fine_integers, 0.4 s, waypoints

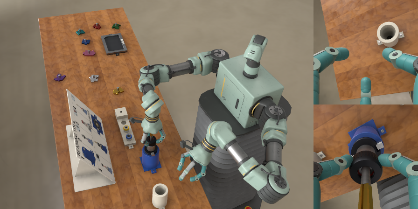R 515 -13 181, 0 1 -100, -92 -40 0, 43, tips 0 -30 146, 26 14 146, -24 15 146. L 493 255 249, 60 5 -80, 1 -100 -6, 58, tips 0 37 147, 32 -19 147, -32 -18 147. Base. Camera 1001 939 1510, -33 -62 -71, -90 44 3
51481,-1347,18075,-26251,17151,2,4261,0,-2965,14591,2629,1403,14619,-2441,1463,14575,49253,25462,24882,-29297,138,-9689,5790,0,3700,14669,3197,-1858,14680,-3202,-1827,14655,0,0,0

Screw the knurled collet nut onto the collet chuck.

51537,-1308,18050,-15357,27375,-72,2808,100,-362,13391,-449,-621,12808,255,-534,12876,49266,25459,24912,-29304,137,-9697,5790,0,3655,14692,3257,-1843,14672,-3184,-1893,14644,-2,-3,5
